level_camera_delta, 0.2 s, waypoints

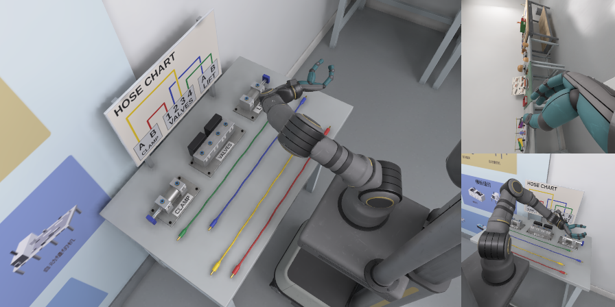R 251 857 820, 49 -40 77, 82 51 -26, 25, tips 13 20 104, 20 59 105, 5 59 106. Base. Camera 1152, -6 86 50, 100 7 0

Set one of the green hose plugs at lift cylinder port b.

R494536548531476542501t500500500i500500500m500500500 B500500500
